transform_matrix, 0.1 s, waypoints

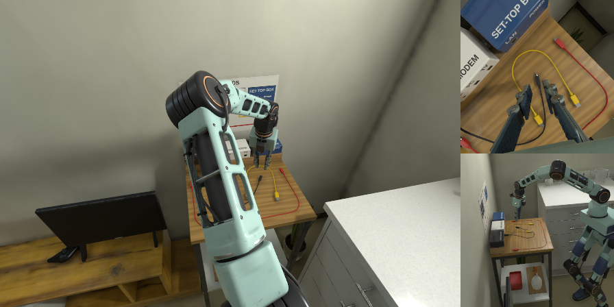R 485 -396 98, 10 -15 -98, -79 -61 1, 26. Base. Camera -8 88 698, 65 -43 -63, -55 -84 0
matrix: 0.605 -0.790 0.102 0.485 -0.776 -0.613 -0.149 -0.396 0.180 0.011 -0.984 0.098; gripper: 0.026
base: 0.000 0.000 0.000

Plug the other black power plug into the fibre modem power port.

matrix: 0.607 -0.788 0.103 0.485 -0.775 -0.615 -0.146 -0.396 0.179 0.009 -0.984 0.068
base: -0.001 0.000 0.000
